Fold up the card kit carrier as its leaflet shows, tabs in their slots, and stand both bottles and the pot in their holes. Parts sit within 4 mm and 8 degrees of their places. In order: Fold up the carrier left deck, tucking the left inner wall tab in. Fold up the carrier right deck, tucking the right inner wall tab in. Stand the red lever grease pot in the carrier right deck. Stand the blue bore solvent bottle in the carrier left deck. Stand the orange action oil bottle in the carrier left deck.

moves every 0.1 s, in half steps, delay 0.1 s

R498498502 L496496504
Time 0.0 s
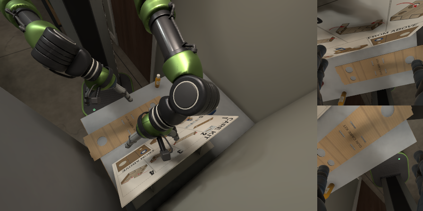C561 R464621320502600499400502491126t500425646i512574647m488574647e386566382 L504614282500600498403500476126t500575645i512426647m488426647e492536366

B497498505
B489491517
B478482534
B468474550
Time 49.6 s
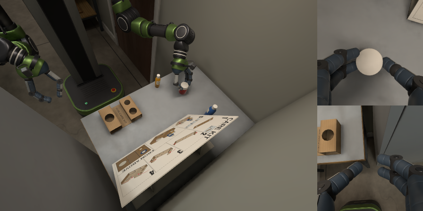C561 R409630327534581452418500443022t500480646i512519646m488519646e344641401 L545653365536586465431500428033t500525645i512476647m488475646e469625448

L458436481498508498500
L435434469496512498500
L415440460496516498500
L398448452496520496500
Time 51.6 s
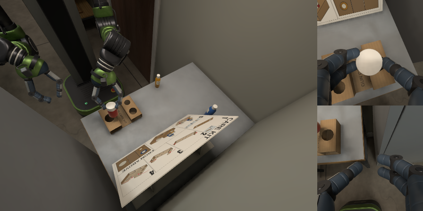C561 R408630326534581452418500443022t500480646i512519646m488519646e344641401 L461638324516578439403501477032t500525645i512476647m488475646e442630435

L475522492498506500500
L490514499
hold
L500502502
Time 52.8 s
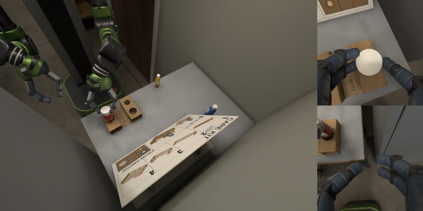C561 R408630326534581452418500443022t500480646i512519646m488519646e344641401 L456643321513577438402501481032t500525645i512476647m488475646e440630436

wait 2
L500500502
L500504504
L500510504
L500512504
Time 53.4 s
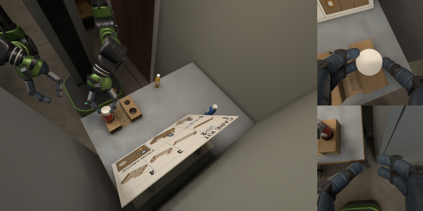C561 R408630326534581452418500443022t500480646i512519646m488519646e344641401 L456643321513577438402501481032t500525645i512476647m488475646e440630436

L498512506
L499510508
L499508508504498500500
L498504504508498501500
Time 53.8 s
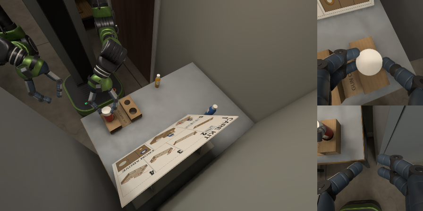C561 R408630326534581452418500443022t500480646i512519646m488519646e344641401 L456645322513577438402501481032t500525645i512476647m488475646e440631437

L500504500512500503500
L500504494516500503500
L501506492518500503500
L501508492514500503500
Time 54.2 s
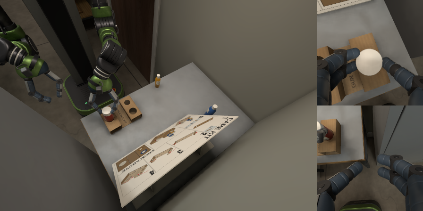C561 R408630327534581452418500443022t500480646i512519646m488519646e344641401 L456647322512581443402501481032t500525645i512476647m488475646e440630435

L502510496510500503500
L500510498508500501500
L500512500506500502500
L500512498506500502500
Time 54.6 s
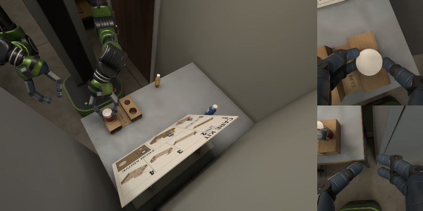C561 R408630326534581452418500443022t500480646i512519646m488519646e344641401 L456649320511585449402501481032t500525645i512476647m488475646e441627431

L500512500
L500512500
L500512502
L500514502
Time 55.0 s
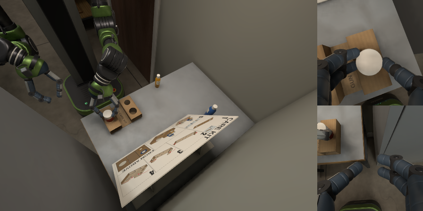C561 R408630326534581452418500443022t500480646i512519646m488519646e344641401 L456651320510587451402501481032t500525645i512476647m488475646e442626430

L500512502
L500512502
hold
hold
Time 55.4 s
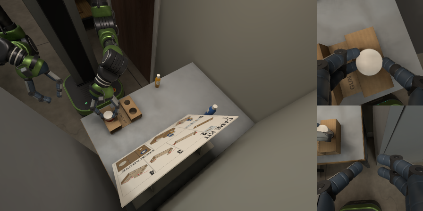C561 R408630326534581452418500443022t500480646i512519646m488519646e344641401 L456654320510587451402501481032t500525645i512476647m488475646e442627430

L498500502
hold
hold
hold
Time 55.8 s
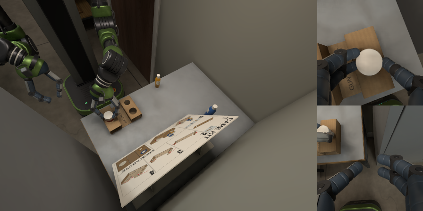C561 R408630326534581452418500443022t500480646i512519646m488519646e344641401 L456654320510587451402501481032t500525645i512476647m488475646e441627430

R504500506 L500496504t500493498i500507498m500507498
R513500511 L500492506t500498500i500502500m500502500
R524498520 L499480510t500501500i500499500m500499500
R532498526 L497464514t500502500i500498500m500498500
R538498531 L496442520t500503500i500496500m500496500
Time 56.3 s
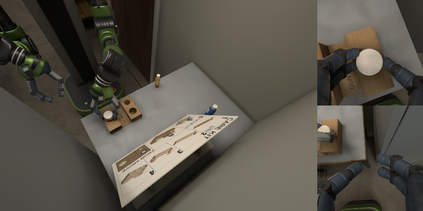C561 R410630328534581452418500443022t500480646i512519646m488519646e344641401 L456653321510587452402501481034t500526645i512475647m488474647e441627431

R540498531 L498428526t500504500i500496500m500495500
R534498527 L512426529500498500500t500512500i500487500m500488500
R526498520 L533434532500496500500t500516500i500483500m500485500
L561452533500492500500t500514500
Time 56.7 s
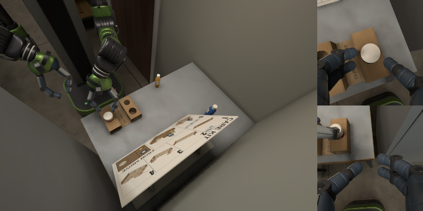C561 R417630332533581452418500443022t500480646i512519646m488519646e345641402 L456643324511587451402501481044t500531645i512470647m488469647e442627431

L585472536500490500500
L607488538498486500500
L621498539498484498500
R500498502 L629504538498484498500
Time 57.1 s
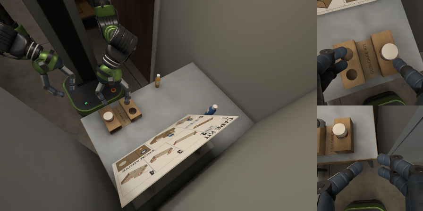C561 R418630334534581452418500443022t500480646i512519646m488519646e346641403 L466637329513587452403501476070t500544645i512457647m488457647e447627432

L631506538498484498500
L631506538498484498500
L631506538498484498500
L631504538498484498500
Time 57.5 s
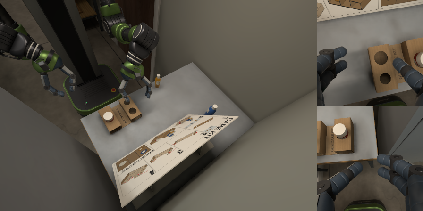C561 R419630334534581452418500443022t500480646i512519646m488519646e346641403 L488638335517586452405501467071t500545645i512456647m488457647e455626435

L631504538498484500500
L629504538498484500500
L629504538498484498500
L629506538498482498500
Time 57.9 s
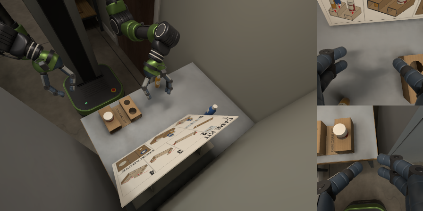C561 R419630334534581452418500443022t500480646i512519646m488519646e346641403 L511639341522585453409500459071t500545645i512456647m488457647e464622436

L629506538498482498500
L629506538498484498500
L627504536498484498500
L617502535498486498500
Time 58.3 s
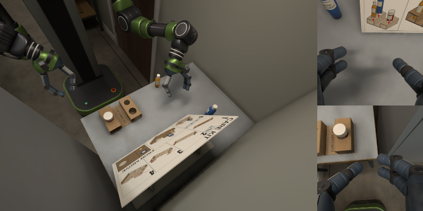C561 R419630334534581452418500443022t500480646i512519646m488519646e346641403 L536640348527585454414500449071t500545645i512456647m488457647e474617438

L603502530498486498500
L576500524498490498500
L552500518498492498500
L525498510
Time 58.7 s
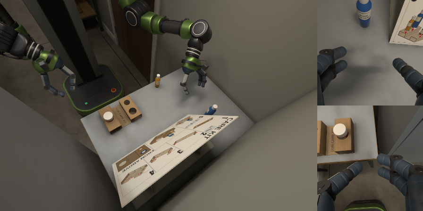C561 R419630334534581452418500443022t500480646i512519646m488519646e346641403 L555641353531584455418500443071t500545645i512456647m488457647e483610438

L510498505
hold
hold
hold
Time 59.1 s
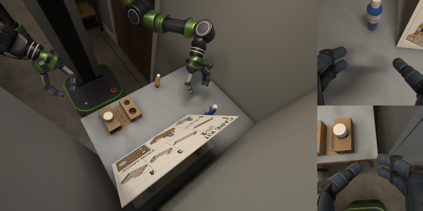C561 R419630334534581452418500443022t500480646i512519646m488519646e346641403 L558641354532583455419500441071t500545645i512456647m488457647e485609439

hold
hold
L496496498
hold
L496496498
L496498500
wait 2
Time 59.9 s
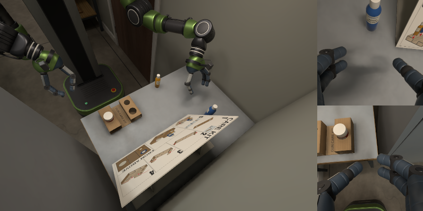C561 R419630334534581452418500443022t500480646i512519646m488519646e346641403 L558641354532583455419500441071t500545645i512456647m488457647e484609439

hold
B504500500
B513500500
B526500500
B536500499
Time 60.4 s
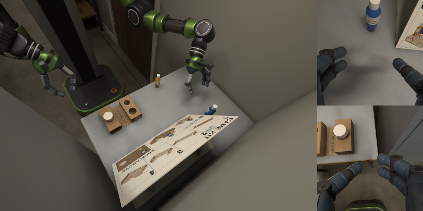C561 R419629333534581452418500443022t500480646i512519646m488519646e347641401 L558641354532583455419500441071t500545645i512456647m488457647e486609437

B540500499
B536500500
B526500500
B512500500
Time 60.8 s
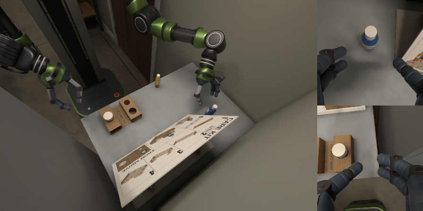C561 R429631318533581452418500443022t500480646i512519646m488519646e356641388 L569642338532584456419500441071t500545645i512456647m488457647e495609424

hold
hold
hold
hold
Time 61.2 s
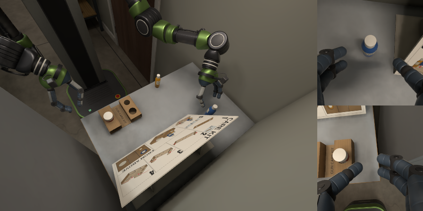C561 R430629318534581451418500443022t500480646i512519646m488519646e357641386 L569640338532583455419500441071t500545645i512456647m488457647e496610422

hold
hold
hold
hold
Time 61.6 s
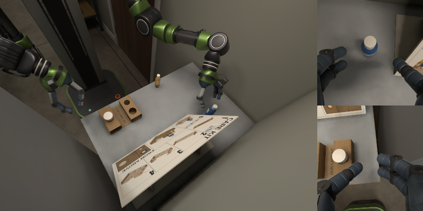C561 R431630316533581452418500443022t500480646i512519646m488519646e357641386 L570642337532584455419500441071t500545645i512456647m488457647e496609422

hold
hold
hold
hold
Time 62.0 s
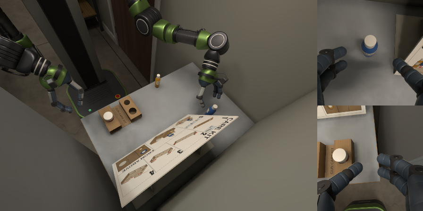C561 R430630317534581452418500443022t500480646i512519646m488519646e357641386 L569641337532583455419500441071t500545645i512456647m488457647e496609422

L502508496t500495500i500505500m500505500
L505522492
L513540483t500495500m500505500
L516550477t500495500i500505500m500505500
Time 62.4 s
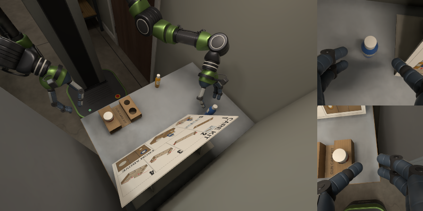C561 R430630317534581452418500443022t500480646i512519646m488519646e357641386 L570643336532583455419500441065t500542645i512459647m488459647e496608421

L518550475t500495500i500505500m500505500
L516544477t500495500i500505500m500505500
L511534483t500495500i500505500m500505500
L507524487t500495500i500505500m500505500
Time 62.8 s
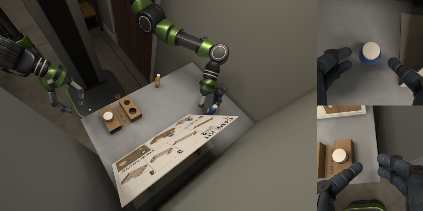C561 R430630317533581452418500443022t500480646i512519646m488519646e357641386 L574651332532584455419500441055t500536645i512464647m488465647e500603418

Lt500495500i500505500m500505500
L500504498t500495500i500506500m500505500
Lt500495500i500506500m500505500
Lt500495500i500506500m500505500
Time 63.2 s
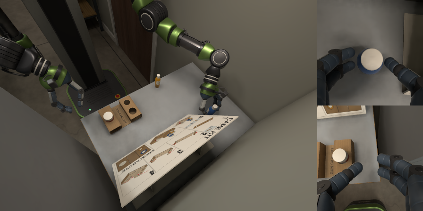C561 R430630317534581452418500443022t500480646i512519646m488519646e357641386 L575655330532583455419500441044t500531645i512469647m488470647e501599416

Lt500495500i500506500m500505500
Lt500495500i500506500m500505500
Lt500495500i500506500m500505500
Lt500495500i500506500m500505500
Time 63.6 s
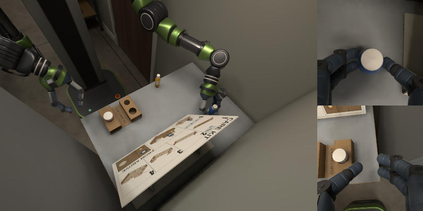C561 R430630317533581452418500443022t500480646i512519646m488519646e357641386 L575655330532583455419500441032t500525645i512476647m488475647e501599416

Lt500501500i500503500m500501500
Lt500496499i500504499m500503499
Lt500491497i500506497m500506498
Lt500487496i500508497m500509497
L498494500i500508497
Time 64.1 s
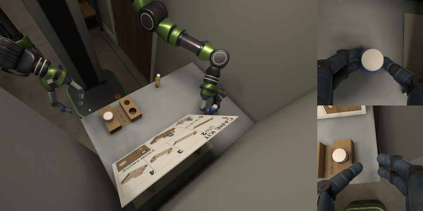C561 R430630317533581452418500443022t500480646i512519646m488519646e357641386 L575655330532583455419500441028t500523645i512479647m488478647e501599416

L498486502i500509497
L496472502
L492454503
L484436501
